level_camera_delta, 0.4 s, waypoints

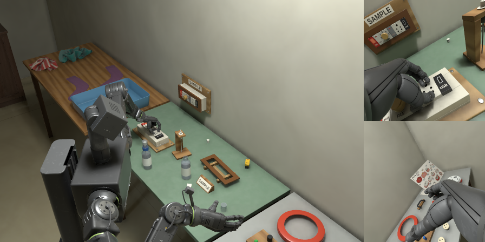R 114 973 913, 59 37 72, 75 9 -66, 81, tips 13 -10 103, 18 89 104, 3 90 105, -11 90 102, -24 88 86. L -200 1305 1843, 23 96 -16, -82 10 -57, 19, tips 15 -24 104, 20 -56 105, 5 -57 105, -8 -34 55, -18 -33 50. Base. Camera 1378, -2 56 83, 100 4 0

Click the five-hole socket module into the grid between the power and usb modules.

R502500504500500500500 L504500500500500500486t499493500i499500501m500499500r500500497l500500498 B500500500
